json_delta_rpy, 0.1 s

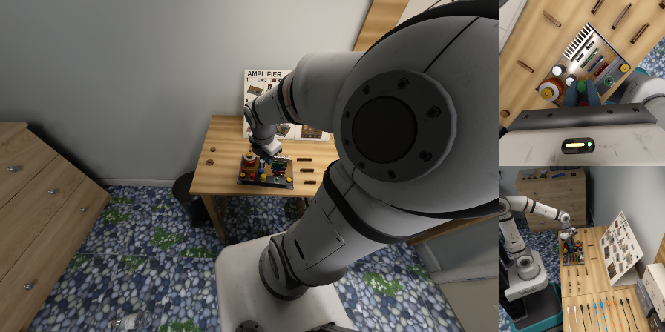R 392 -35 88, 10 -20 -97, -90 -44 0, 17. Base. Head -14 50. Camera -2 132 552, 62 -15 -77, -24 -97 0

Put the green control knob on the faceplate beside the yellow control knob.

{"arm": {"position": {"x": -16.0, "y": -5.5, "z": -5.5}, "rotation": {"roll": -0.1, "pitch": -0.1, "yaw": -1.5}, "grip": 0.08}}
